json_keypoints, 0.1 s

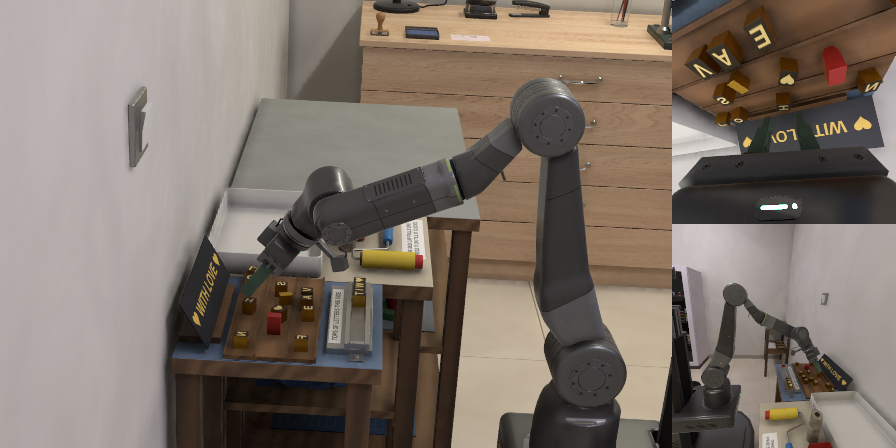R 620 -80 865, 56 -15 -81, 26 97 0, 33. Base. Camera 453 1638 1711, 2 -92 -39, -100 -4 4
{"arm": {"points": [552.6, -61.9, 962.9, 612.8, -105.9, 865.2, 626.7, -54.7, 865.1]}, "base": [0.0, 0.0, 0.000]}

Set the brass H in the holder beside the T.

{"arm": {"points": [552.7, -62.3, 950.4, 612.9, -106.2, 852.7, 626.7, -55.0, 852.6]}, "base": [0.0, 0.1, 0.000]}
